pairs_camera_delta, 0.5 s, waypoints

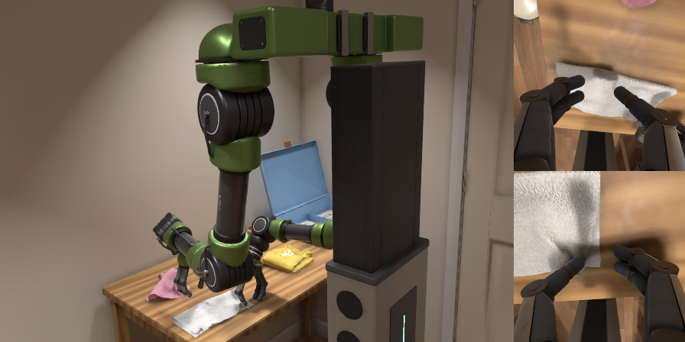R -19 424 1494, 2 98 21, 73 -16 67, 39, tips 0 -29 145, 12 27 146, -12 27 146. L -202 374 1442, 5 97 24, 66 -21 72, 39, tips 0 28 145, 12 -27 147, -12 -28 147. Base. Camera 782, -5 -97 -24

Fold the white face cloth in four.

R: position x=+0 y=+2 z=+1 rotation rx=+0.0 ry=+0.0 rz=+0.0 grip=+3 thumb thumb_x=+0 thumb_y=+0 thumb_z=+0 index index_x=+0 index_y=+2 index_z=+0 middle middle_x=+0 middle_y=+2 middle_z=+0 | L: position x=+18 y=+4 z=+0 rotation rx=+0.0 ry=+1.5 rz=+0.3 grip=+14 thumb thumb_x=+0 thumb_y=+8 thumb_z=+0 index index_x=+0 index_y=-7 index_z=+0 middle middle_x=+0 middle_y=-7 middle_z=+0 | base forward=+0 left=+0 turn_left=+0.0
